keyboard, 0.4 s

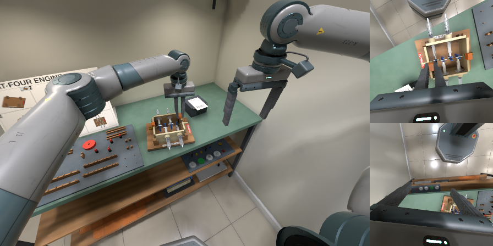R 200 305 349, 0 100 0, -97 0 -23, 128. L -26 448 535, 0 100 -1, -99 0 -17, 15. Base. Head -13 43. Camera 578, 0 69 73, 100 0 0

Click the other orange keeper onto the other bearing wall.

L> d5 f7 w1 q1 x15
